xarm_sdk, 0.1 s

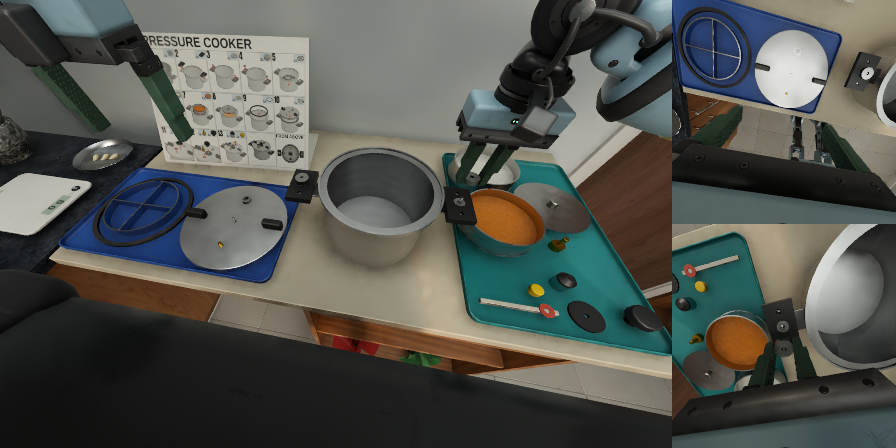R 502 -160 170, 1 0 -100, 0 100 0, 24. L 398 304 271, 0 0 -100, 0 -100 0, 110. Base. Camera 179 13 421, 59 11 -80, 18 -98 0
right.set_servo_cartesian([502.1, -159.9, 169.8, 179.8, 0.5, 179.7])
right.set_gripper_position(184)
left.set_servo_cartesian([398.4, 303.8, 270.6, -180.0, 0.0, 0.0])
left.set_gripper_position(850)
base.move(0.0, 0.0, 0.0)

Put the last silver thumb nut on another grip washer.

right.set_servo_cartesian([500.0, -159.8, 167.4, 179.8, 0.5, 179.7])
right.set_gripper_position(2)
left.set_servo_cartesian([398.3, 303.8, 270.3, -180.0, 0.0, 0.0])
base.move(-0.1, 0.2, 0.0)
